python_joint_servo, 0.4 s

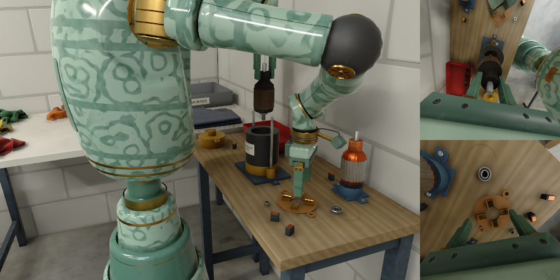R joints 84 44 -118 110 -133 71 -79, 381 -217 835, 0 -1 -100, -73 -69 1, 83. L joints 108 14 -96 105 133 -101 29, 383 2 1089, -2 0 -100, -100 3 2, 34. Torso joints 378. Base. Camera -77 -857 1243, 29 89 -34, 94 -33 -4
right.servo_j([1.466, 0.771, -2.065, 1.921, -2.314, 1.248, -1.381])
right.gripper.move(0.083)
left.servo_j([1.878, 0.243, -1.677, 1.828, 2.327, -1.769, 0.509])
left.gripper.move(0.034)
torso.move(0.378)
base.move(0.000, 0.000, 0.000)

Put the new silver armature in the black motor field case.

right.servo_j([1.654, 0.771, -2.004, 1.860, -2.108, 1.379, -1.598])
right.gripper.move(0.069)
left.servo_j([1.827, 0.338, -1.669, 1.701, 2.307, -1.825, 0.323])
left.gripper.move(0.024)
